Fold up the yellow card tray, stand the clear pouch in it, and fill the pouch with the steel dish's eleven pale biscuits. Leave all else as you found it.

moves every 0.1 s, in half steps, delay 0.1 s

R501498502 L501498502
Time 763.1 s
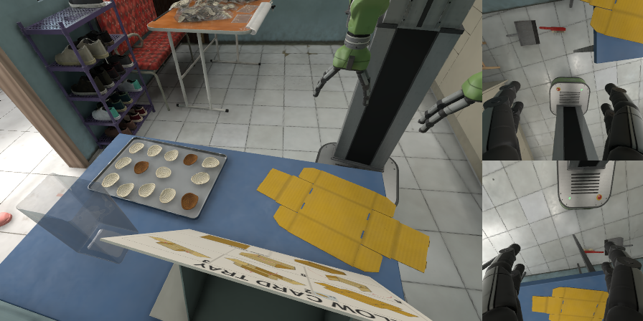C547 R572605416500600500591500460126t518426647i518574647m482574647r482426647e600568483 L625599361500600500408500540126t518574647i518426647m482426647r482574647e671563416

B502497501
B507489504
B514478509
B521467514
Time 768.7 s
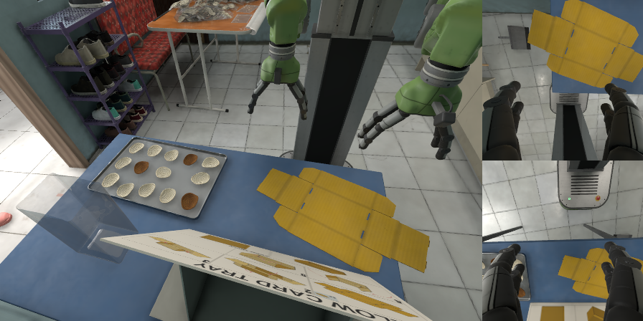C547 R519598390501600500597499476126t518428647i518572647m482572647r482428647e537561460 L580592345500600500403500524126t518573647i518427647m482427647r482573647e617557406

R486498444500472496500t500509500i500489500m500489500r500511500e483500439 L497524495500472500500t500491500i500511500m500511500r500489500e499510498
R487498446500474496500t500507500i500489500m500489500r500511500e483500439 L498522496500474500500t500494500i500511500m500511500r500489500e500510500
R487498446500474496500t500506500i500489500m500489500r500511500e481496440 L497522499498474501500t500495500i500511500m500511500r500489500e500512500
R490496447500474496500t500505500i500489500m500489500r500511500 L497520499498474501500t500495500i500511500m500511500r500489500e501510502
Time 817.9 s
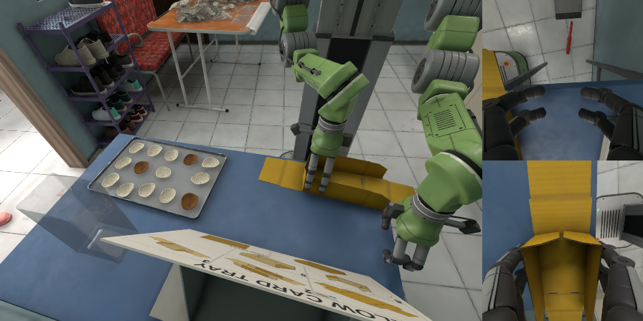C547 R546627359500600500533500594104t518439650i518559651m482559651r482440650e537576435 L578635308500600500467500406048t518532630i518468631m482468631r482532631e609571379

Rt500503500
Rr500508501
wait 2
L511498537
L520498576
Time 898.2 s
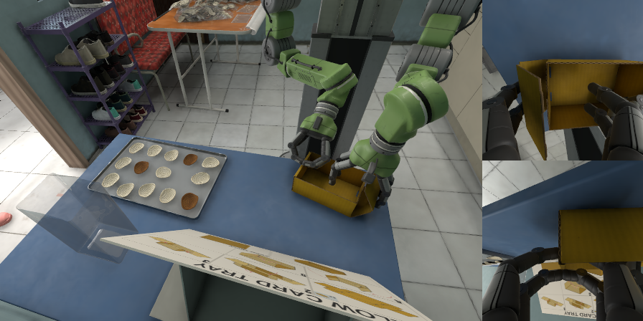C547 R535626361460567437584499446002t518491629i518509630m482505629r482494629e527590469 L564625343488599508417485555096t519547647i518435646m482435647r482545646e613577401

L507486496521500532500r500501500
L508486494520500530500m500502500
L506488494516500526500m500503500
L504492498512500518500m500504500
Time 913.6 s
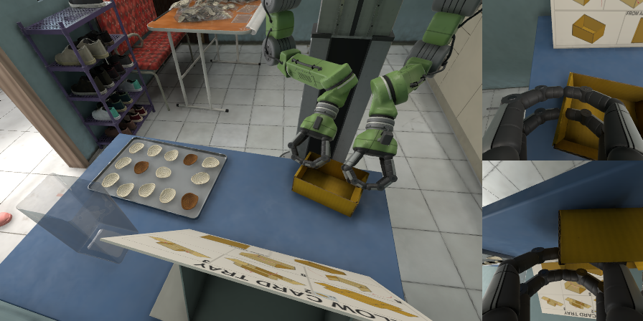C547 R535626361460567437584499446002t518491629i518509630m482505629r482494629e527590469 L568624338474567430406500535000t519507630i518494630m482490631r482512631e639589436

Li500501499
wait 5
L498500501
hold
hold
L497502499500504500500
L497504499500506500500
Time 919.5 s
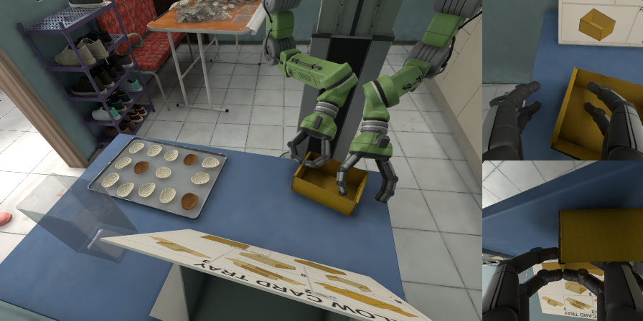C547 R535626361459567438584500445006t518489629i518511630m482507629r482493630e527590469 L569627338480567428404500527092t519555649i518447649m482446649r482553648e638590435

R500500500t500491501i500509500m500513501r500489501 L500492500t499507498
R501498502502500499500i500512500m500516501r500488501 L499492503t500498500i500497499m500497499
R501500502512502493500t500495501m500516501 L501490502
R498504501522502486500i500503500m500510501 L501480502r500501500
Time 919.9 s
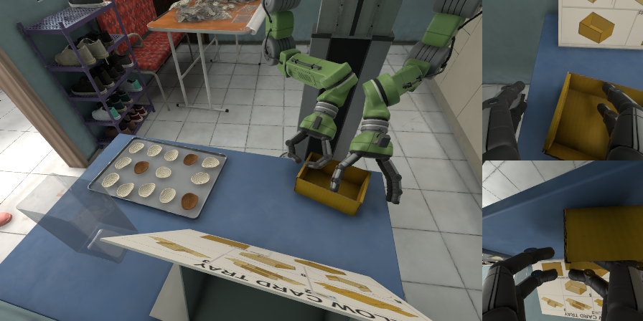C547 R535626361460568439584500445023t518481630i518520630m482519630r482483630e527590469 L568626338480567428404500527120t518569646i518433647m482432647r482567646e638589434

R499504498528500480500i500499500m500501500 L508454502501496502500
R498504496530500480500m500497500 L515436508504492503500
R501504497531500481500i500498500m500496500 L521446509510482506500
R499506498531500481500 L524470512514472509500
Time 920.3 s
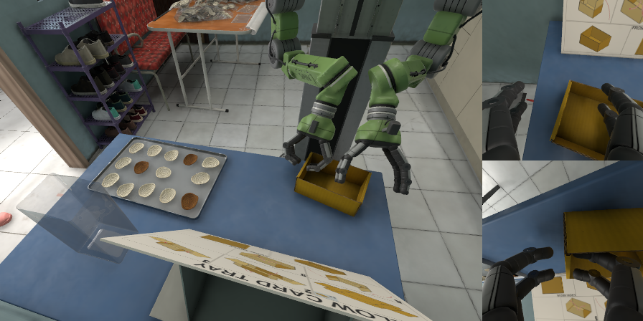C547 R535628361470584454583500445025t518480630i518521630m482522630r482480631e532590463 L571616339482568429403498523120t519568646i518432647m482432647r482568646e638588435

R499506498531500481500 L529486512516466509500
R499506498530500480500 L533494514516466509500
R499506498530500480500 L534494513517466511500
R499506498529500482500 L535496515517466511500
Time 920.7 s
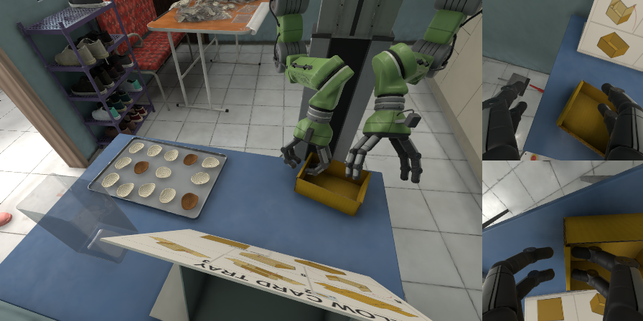C547 R535629361483595474584500445024t518480630i518520630m482520630r482480631e535590453 L577613341492575434401489499120t519568646i518432647m482432647r482568646e636587433

R499506498529502482500 L535494515516466509500
R499506498529502482500 L536496517516466509500
R499512498524500485500 L535494515516466509500
R500518500518500488500 L535496515516466509500
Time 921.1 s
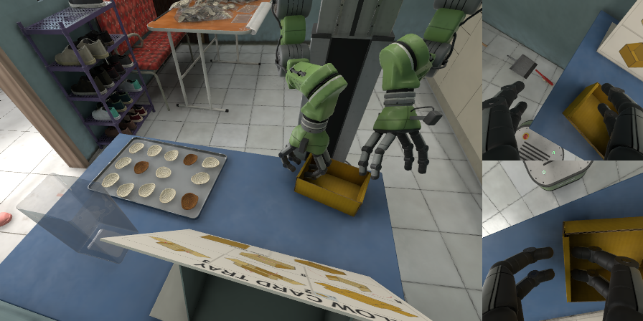C547 R535631361495600494583500445023t518480630i518520630m482520630r482480631e536587441 L585612345501582443405482474120t519568646i518432647m482432647r482568646e635586433

R499514503 L535494515516466509500
L535494515516466509500
R501500502 L535494515517466511500
L537496514517466511500
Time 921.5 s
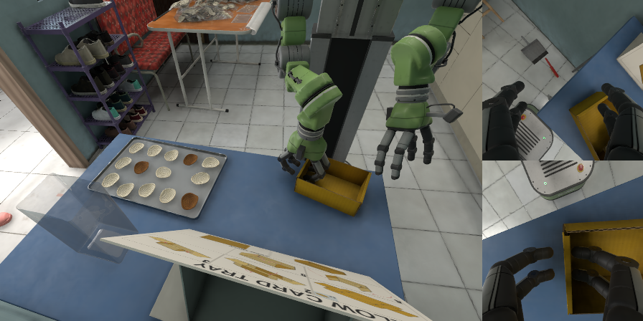C547 R535633361499600500583500445023t518480630i518520630m482520630r482480631e535586437 L592611348507588454416480449120t519568646i518432647m482432647r482568646e634585432

L537496514516466509500
L537494514516466509500
L535496515516466509500
L537496514516466509500
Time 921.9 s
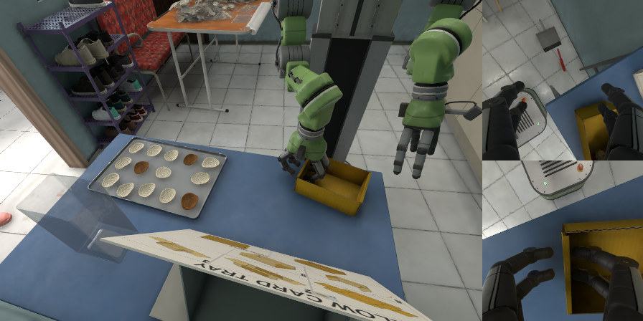C547 R535634361499600500583500445023t518480630i518520630m482520630r482480631e535587437 L599611350509593465431481430120t519568646i518432647m482432647r482568646e633584431

L537494514516468509500
L538494516517468511500
L537494514517466511500
L537496514516466509500
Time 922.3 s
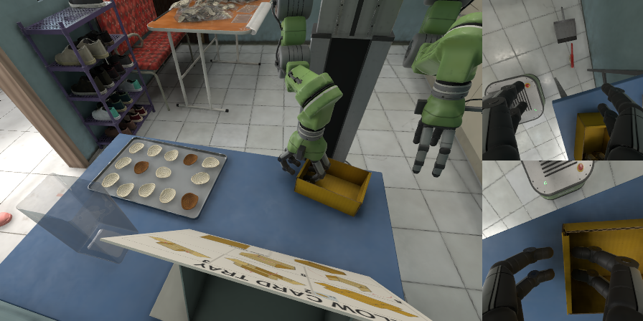C547 R535633361499600500583500445023t518480630i518520630m482520630r482480631e535587437 L607610354508597479451485414120t519568646i518432647m482432647r482568646e632581430

Re500502500 L535496515516466509500e498470501
Re500504500 L537496514516468509500e498462505
L538494516516468509500
L535496515515468510500
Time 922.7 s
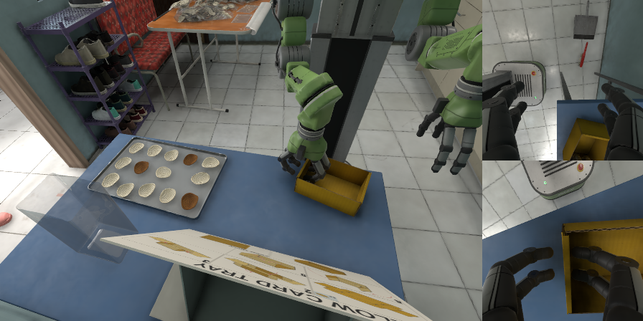C547 R535633361499600500583500445023t518480630i518520630m482520630r482480631e535587437 L616609357503600494477495403120t519568646i518432647m482432647r482568646e631575431

L521496509508480507500
L509498504
hold
hold
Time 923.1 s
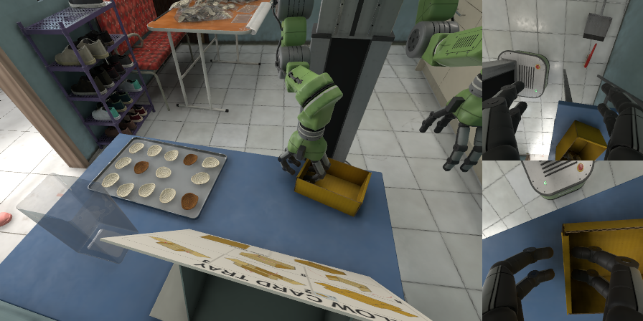C547 R535634361499600500583500445023t518480630i518520630m482520630r482480631e535587437 L619609359499600499489499401120t519568646i518432647m482432647r482568646e631573431

hold
hold
hold
L502498504
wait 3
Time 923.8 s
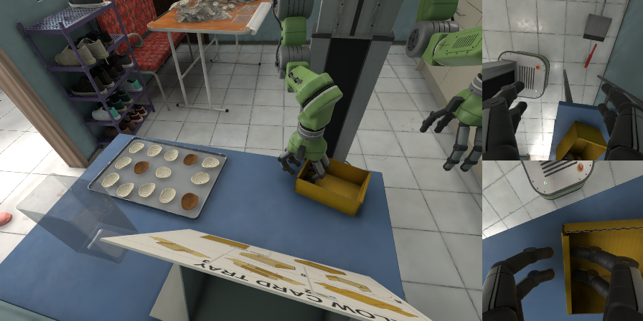C547 R535634361499600500583500445023t518480630i518520630m482520630r482480631e535587437 L620609359500600499489499401120t519568646i518432647m482432647r482568646e631573431

R504500500500496500500t500504500i500495500m500496500r500505500
R510500497500492500500
R508500498m500496500r500505500
R504500500t500503500i500495500m500496500r500505500
R501500502m500496500r500505500 L499500503
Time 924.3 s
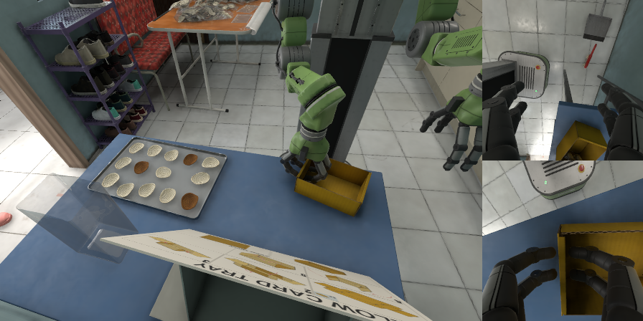C547 R537634360499600500585501448016t518484630i518516630m482517630r482484631e535587436 L620609359500600499489499401120t519568646i518432647m482432647r482568646e631573431

Rt500503500i500495500m500496500r500505500 Le501484502
R499500503t500504500i500495500m500496500r500505500
Rt500504500i500495500m500496500r500505500
Rt500504500i500501500m500496501r500501500
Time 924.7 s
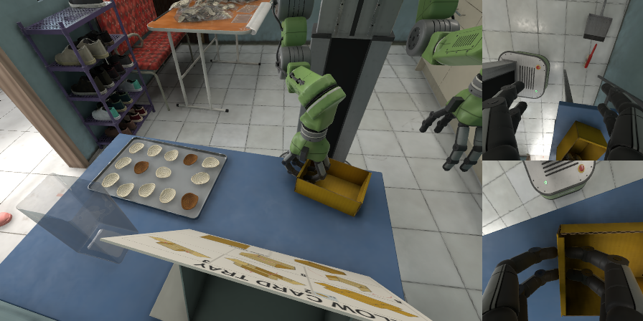C547 R537634360499600500585501448007t518488631i518510630m482512630r482490631e535587436 L620609359500600499489499401120t519568646i518432647m482432647r482568646e631572431

Rt500501498i500497498m500497498r500504497
Rt500506495i500489493m500490493r500511492
Rt500510492i500481487m500483488r500518487
Rt500511493i500482488m500483488r500519487
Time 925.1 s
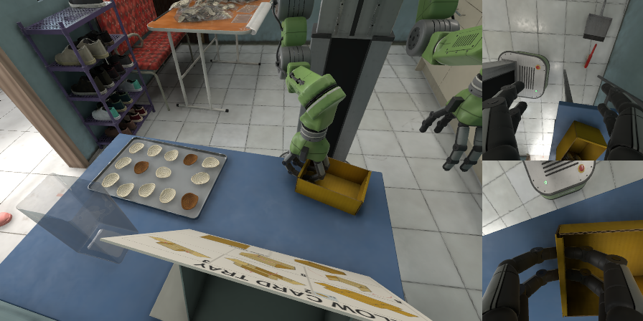C547 R537634360499600500585501448003t518490630i518508630m482510630r482492630e535587436 L620609359500600499489499401120t519568646i518432647m482432647r482568646e631572431

R501490502e500502500 L501490502e500482500
R501476502m500483489e500472500 L501474502e500468500
R500460500e500450500 L499460503e499456498
R499446503e500442500 L499448503e499448498
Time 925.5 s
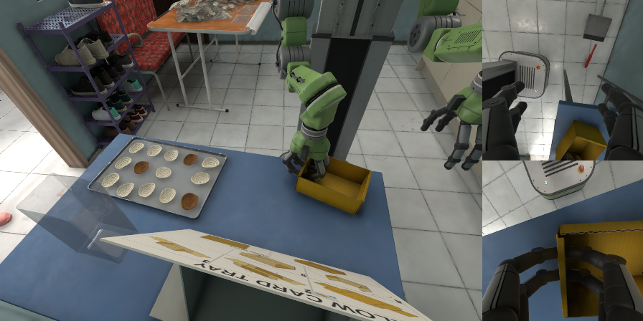C547 R537632360499600500585501448002t518491629i518509630m482509629r482491630e535585436 L620606359500600500489499401120t519568646i518432647m482432647r482568646e631569432

R499440503e499448498 L499442503e501444497
R499438503e499448498 L501438502e500444496
R500446500e499450498 L501444502e500448496
R501452502e499452498 L501452502e499452498
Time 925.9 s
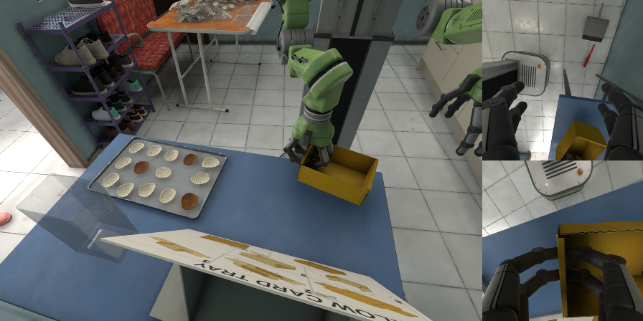C547 R537620360499600500585500448002t518491629i518509630m482509629r482491630e535574436 L620594359500600499489499401120t519568646i518432647m482432647r482568646e631557432

R501456502e500454500 L499456503e499454498
R501464502e500456500 L499466503e500462500
R499480503e500470500 L501482502
Re500490500 L501494502
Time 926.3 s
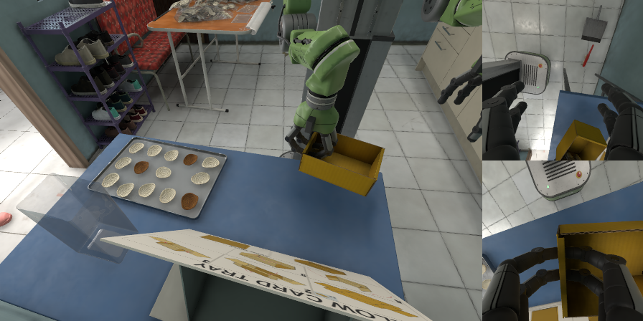C547 R537611360499600500585501448002t518491629i518509630m482509629r482491630e535564436 L620585359500600499489499401120t519568646i518432647m482432647r482568646e631548432

hold
R500498500
hold
hold
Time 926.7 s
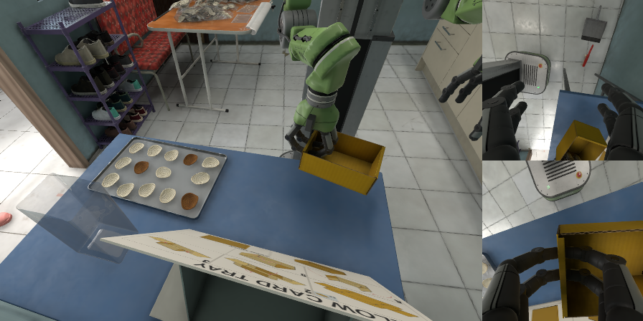C547 R537610360499600500585501448002t518491629i518509630m482509629r482491630e535563436 L620585359500600499489499401120t519568646i518432647m482432647r482568646e631547432

B501496500
B505487500
B510474500
B514462501
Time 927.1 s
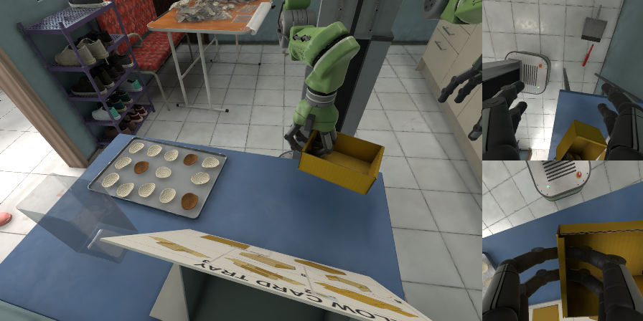C547 R535610360499600500585501448002t518491629i518509630m482509629r482491630e533563436 L619585359499600499489499401120t519568646i518432647m482432647r482568646e629547432

L484498500501500497500 B518452501
B520445500
B522441500
B523439501
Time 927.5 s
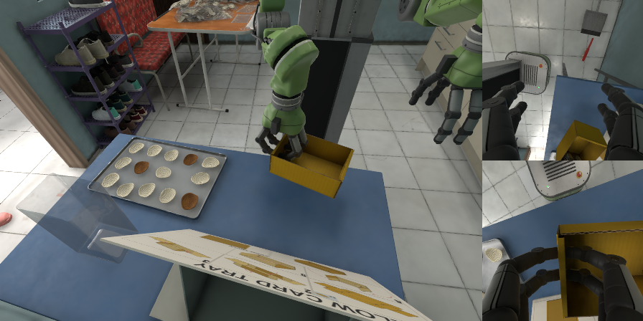C547 R514610358499600500585501448002t518491629i518509630m482509629r482491630e513563434 L597585357500600500489500401120t519568646i518432647m482432647r482568646e609547430

B522440501
B521444501
B518451500
B515459500
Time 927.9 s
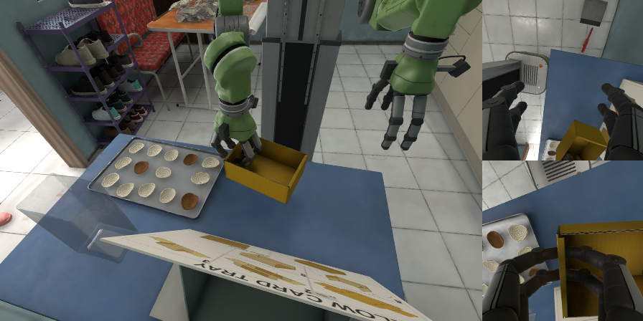C547 R488610356499600500586500448002t518491629i518509630m482509629r482491630e487563431 L571585355500600500489500401120t519568646i518432647m482432647r482568646e582547427

R505498502500500500500 B511470500
Rt500509494i500481487m500483488r500519488 B507482501
hold
hold
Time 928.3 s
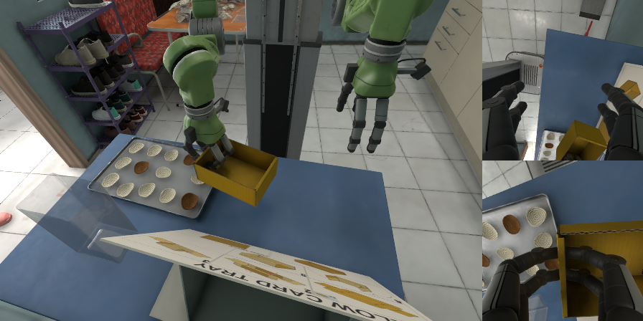C547 R473611354500600500586500448002t518491629i518508630m482509629r482491630e473563430 L556585353501600500489500401120t519568646i518432647m482432647r482568646e568547426

hold
R501498502
hold
hold
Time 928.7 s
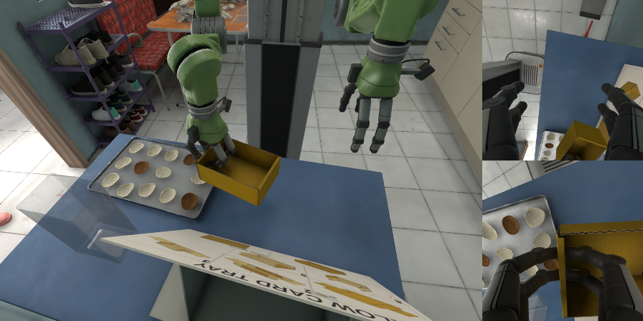C547 R475610354499600500586501448002t518491629i518508630m482509629r482491630e473563430 L558585354500600500490500401120t519568646i518432647m482432647r482568646e568547426

hold
hold
hold
hold
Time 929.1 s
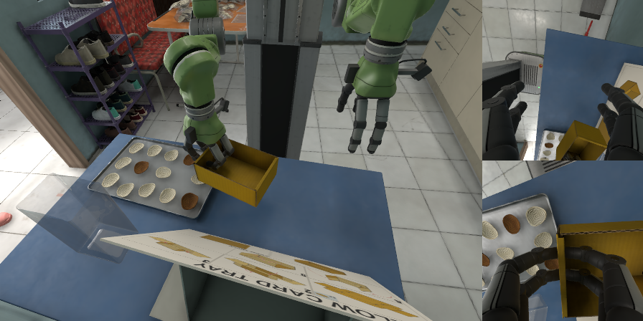C547 R474610354500600500586500448002t518491629i518508630m482509629r482491630e472563430 L557585353500600500490500401120t519568646i518432647m482432647r482568646e568547426

R524500508500484500500
R546504510500468500500
R554510512500464500500
R549520512499470498500
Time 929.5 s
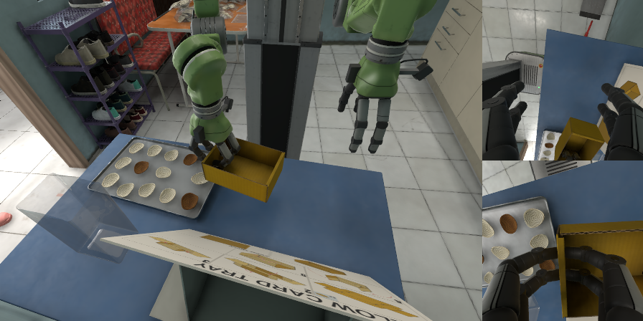C547 R479611355499600500591501458002t518491629i518508630m482509629r482491630e473563431 L557585353500600500490500401120t519568646i518432647m482432647r482568646e568547426

R534548509499482498500
R516576505
R505586502
R501578502
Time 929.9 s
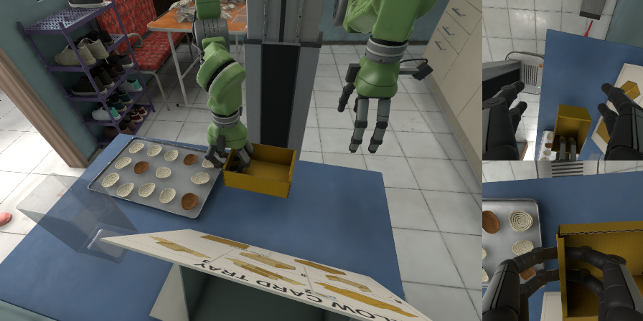C547 R486620357499600500596501472002t518491629i518508630m482509629r482491630e474565432 L557585353500600500490500401120t519568646i518432647m482432647r482568646e568547426

R498554501
R499530503
R499512503
R499506503
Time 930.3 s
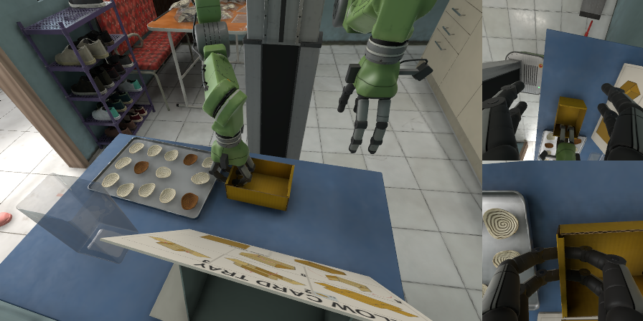C547 R487633356500600500596500471002t518491629i518508630m482509629r482491630e474566433 L557585353500600500490500401120t519568646i518432647m482432647r482568646e568547426

hold
hold
hold
R499500503t500504497i500490494m500491494r500510494
R499502503t500500499i500499500m500499500r500501500
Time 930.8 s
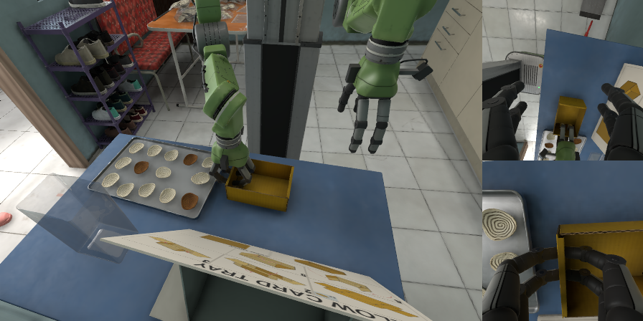C547 R486634356500600500596500471002t518491629i518508630m482509629r482491630e474567433 L557585353500600500490500401120t519568646i518432647m482432647r482568646e568547426

Rt500499500i500501500m500501500r500499500
Rt500499500i500502500m500502500r500498500
Rt500498500i500502500m500502500r500498500
R500498500t500497500i500503500m500502500r500497500
R500494500t500491500i500509500m500508500r500491500
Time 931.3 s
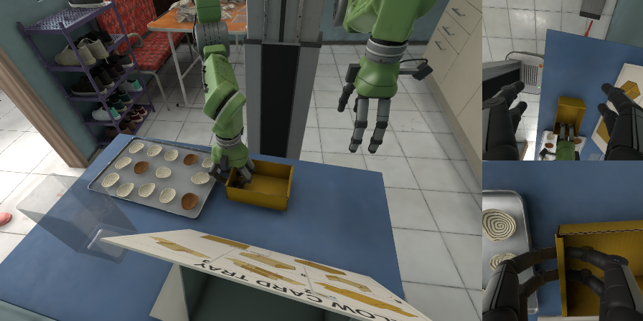C547 R486634357500600500596500471005t518489630i518510630m482511630r482490630e474567433 L557585353500600500490500401120t519568646i518432647m482432647r482568646e568547426

R499486503t500487501i500514500m500514500r500486500
R499454503t500484501i500518501m500518501r500483501
R499420503t500485506i500519507m500519508r500482507
R493404495500496500500t500486511i500519514m500519515r500481514
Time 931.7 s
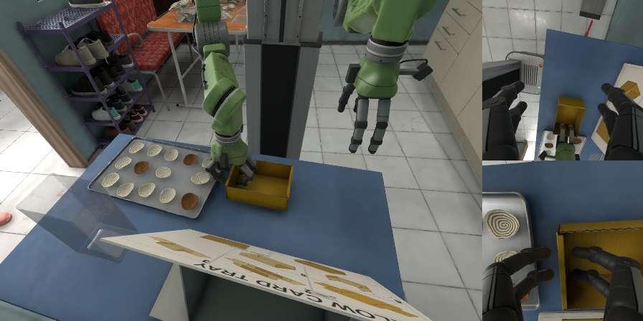C547 R486630357500600500596500471033t518475631i518523630m482524630r482476631e474566433 L557585353500600500490500401120t519568646i518432647m482432647r482568646e568547426

R482408491502490499500t500483514i500518514m500515513r500481514
R469424485503478501500t500482510i500515508m500517508r500484508
R458440477501468502500t500482504i500516503m500517503r500484503
R452450473501462502500t500486501i500515501m500515501r500486501
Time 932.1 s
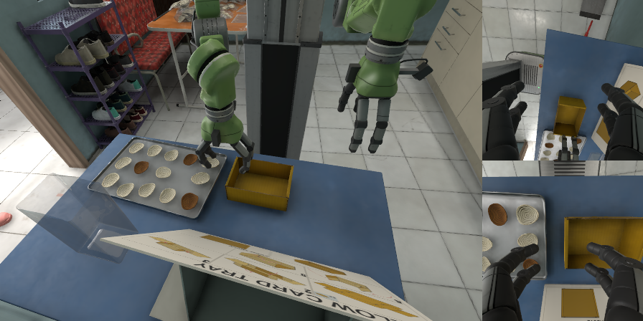C547 R483612355500600499598500479078t519453646i518547645m482547645r482452646e474563430 L557585353500600500490500401120t519568646i518432647m482432647r482568646e568547426

R448454473502460499500t500491500
R448456473500460500500r500495500
R448456473501462502500t500498500
R448456473501462502500m500501500
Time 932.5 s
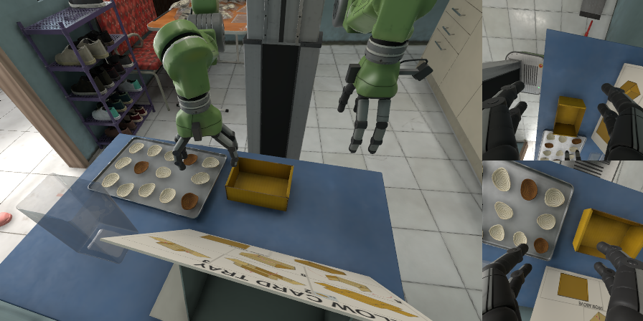C547 R472602349501600500600499507107t519439647i518562647m482561647r482439647e472558424 L557585353500600500490500401120t519568646i518432647m482432647r482568646e568547426

R448456473500462500500
R447454472498460501500
R448454471498460501500
R448456473501460502500
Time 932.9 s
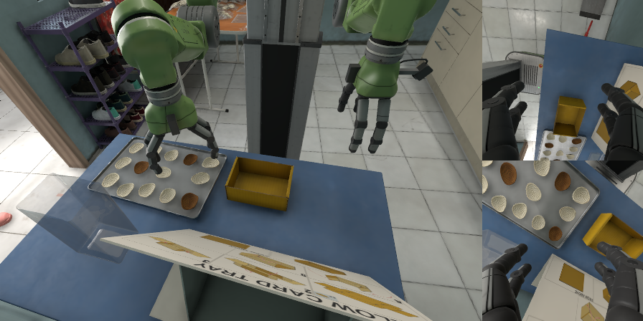C547 R461593343501600500594499535108t519438647i518562647m482562647r482438647e469551416 L557585353500600500490500401120t519568646i518432647m482432647r482568646e568547426

R448456473501462502500
R448458473500462500500
R445460473498462501500
R441464470498462501500
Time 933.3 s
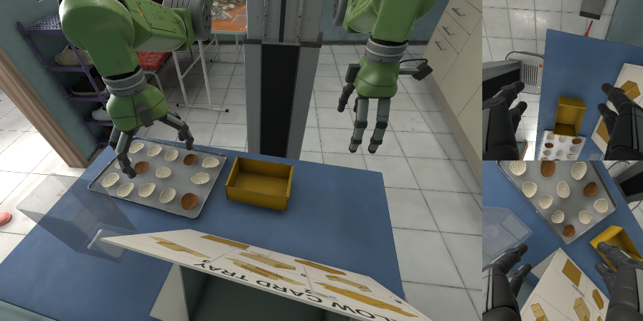C547 R450584336501600501580499560108t519438647i518562647m482562647r482438647e464543409 L557585353500600500490500401120t519568646i518432647m482432647r482568646e568547426

R437470466498462501500
R428480461498460501500
R420486459498460501500
R416492456498462501500
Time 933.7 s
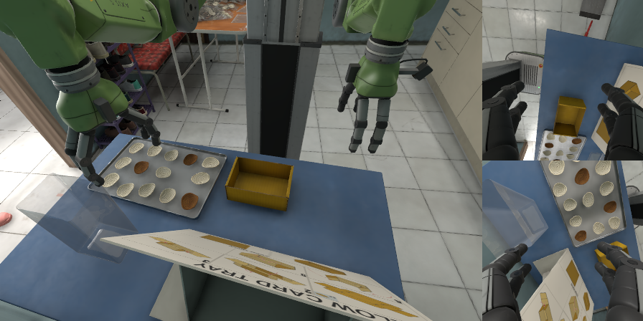C547 R438578330501600500563499578108t519438647i518562647m482562647r482438647e458535400 L557585353500600500490500401120t519568646i518432647m482432647r482568646e568547426

R415496454499462503500
R415498454499462503500
R421496458498464501500
R450498474496478502500
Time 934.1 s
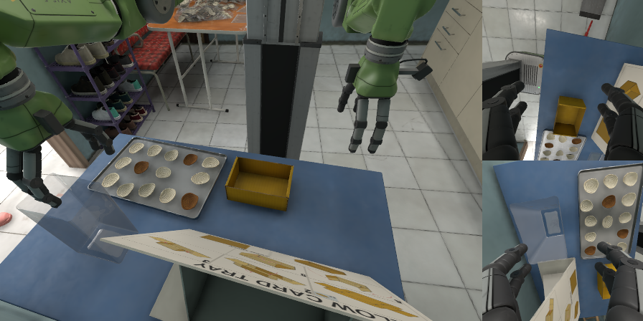C547 R418577319501600502535498594108t519438647i518562647m482562647r482438647e448526389 L557585353500600500490500401120t519568646i518432647m482432647r482568646e568547426

R482502491496492502500
hold
hold
hold
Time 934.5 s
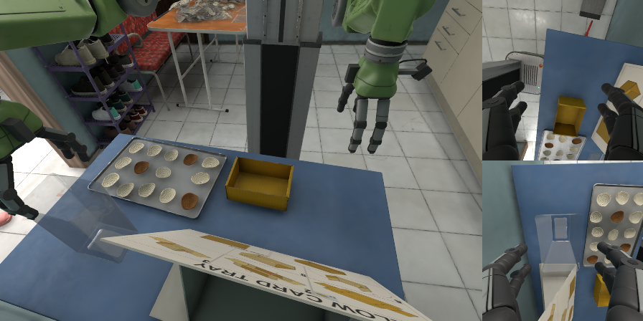C547 R411577315500600501525499597108t519438647i518562647m482562647r482438647e444522385 L557585353500600500490500401120t519568646i518432647m482432647r482568646e568547426

hold
R495530496
R490560494
R492576497
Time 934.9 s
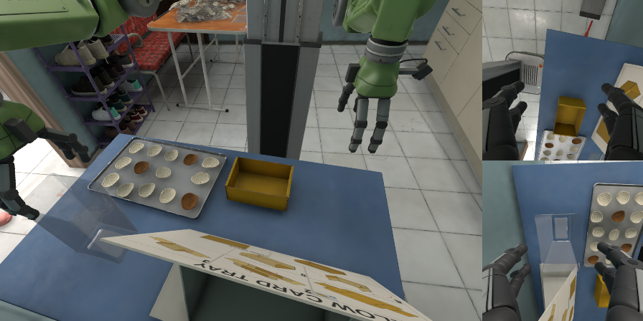C547 R411579315500600500525500597108t519438647i518562647m482562647r482438647e443523385 L557585353500600500490500401120t519568646i518432647m482432647r482568646e568547426

R496576500
R499578503
R502572504
R502544504
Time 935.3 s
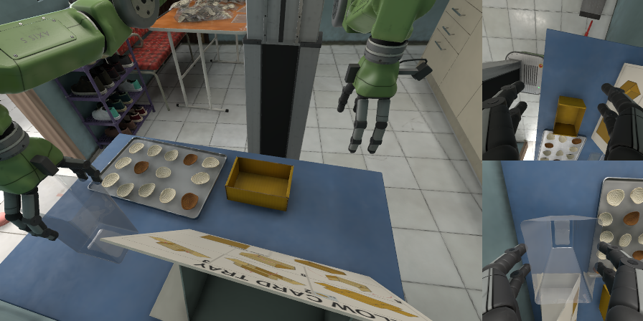C547 R410596314500600501525499597108t519438647i518562647m482562647r482438647e442527384 L557585353500600500490500401120t519568646i518432647m482432647r482568646e568547426

R501516502
hold
hold
hold
